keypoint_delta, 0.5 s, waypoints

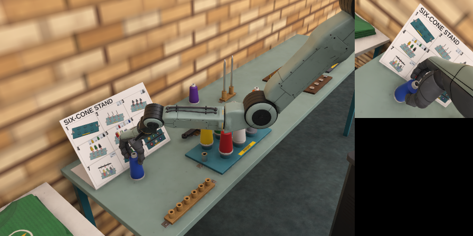R -219 751 961, -2 100 2, -73 -2 68, 50, tips 20 22 148, 31 92 150, 8 92 150, -13 48 79. Base. Camera 1667, -3 52 86, 100 7 0

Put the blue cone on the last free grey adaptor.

R500511500496500503503500497t500502500i500498500m500497500r500500501 B500500500
